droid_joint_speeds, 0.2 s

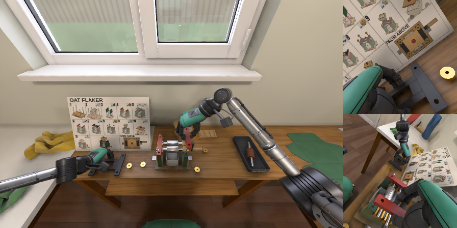R joints 39 30 -32 107 75 -92 -41, 418 -68 188, -1 -1 -100, -1 100 -1, 14, tips 15 30 124, 24 59 125, 5 60 125, -10 43 56, -22 42 51. L joints 43 85 -83 122 13 -38 79, 378 319 21, 3 -1 -100, -100 0 -3, 48, tips 14 -15 124, 24 -79 126, 6 -79 126, -10 -43 56, -22 -42 51. Torso joints 321. Head 0 38. Camera 110 1 585, 75 0 -66, 0 -100 0

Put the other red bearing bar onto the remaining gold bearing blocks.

[-0.09, 0.00, -0.05, -0.04, -0.07, 0.10, -0.08, 1.00, 0.000, 0.000, 0.000, 0.000, 0.000, 0.000, 0.000, 0.000, 0.000, 0.000, 0.000, 0.000, 0.000, 0.000, 0.000, 0.00, 0.00, 0.00, 0.00, 0.00, 0.00, 0.00, 0.65, 0.000, 0.000, 0.000, 0.000, 0.000, 0.000, 0.000, 0.000, 0.000, 0.000, 0.000, 0.000, 0.000, 0.000, 0.000, 0.000, 0.00, 0.00]
